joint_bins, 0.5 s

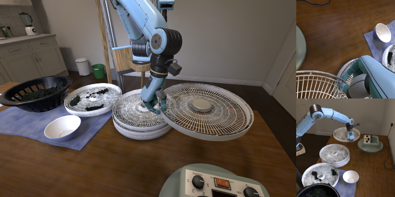R joints 49 40 42 93 137 -63 -63, 797 -293 186, 14 40 -91, -28 -86 -42, 0, tips 16 36 124, 17 55 123, 7 45 63, -10 43 56, -22 42 51. Torso joints 584. Camera 1125 -535 500, -73 42 -54, 51 86 -2

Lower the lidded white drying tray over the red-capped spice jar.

95 133 134 127 124 124 152 0 128 128 128 128 128 128 128 128 128 128 128 128 128 128 128 128
